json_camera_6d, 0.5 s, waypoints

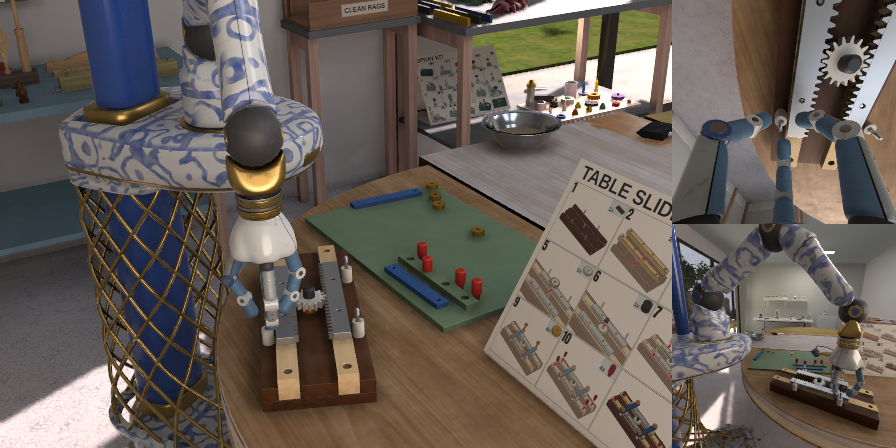R -92 119 1121, 4 90 42, 94 10 -31, 32, tips 0 -25 146, 21 12 146, -21 12 147. Base. Camera 1426, -4 -90 -42
{"arm": {"position": [-0.092, 0.119, 1.121], "rotation": [0.328, -0.413, 0.850, 0.944, 0.103, -0.314], "gripper": 0.032, "thumb": [0.000, -0.025, 0.146], "index": [0.021, 0.012, 0.146], "middle": [-0.021, 0.012, 0.147]}, "base": [0.000, 0.000, 0.000]}

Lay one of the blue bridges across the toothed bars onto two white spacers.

{"arm": {"position": [-0.024, 0.061, 1.179], "rotation": [0.489, -0.390, 0.780, 0.872, 0.189, -0.451], "gripper": 0.045, "thumb": [0.000, -0.030, 0.146], "index": [0.025, 0.014, 0.146], "middle": [-0.026, 0.015, 0.147]}, "base": [0.000, 0.000, 0.000]}
